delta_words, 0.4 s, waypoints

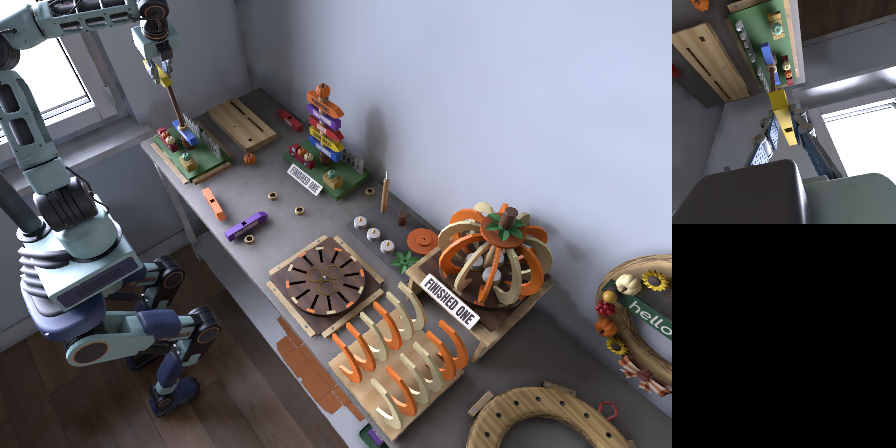R -509 719 1127, -29 89 34, -77 0 -64, 21. Base. Camera 1053, -1 78 62, 100 1 0

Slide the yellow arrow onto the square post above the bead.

R right 12 down 7 away 12 close 11 B500500500
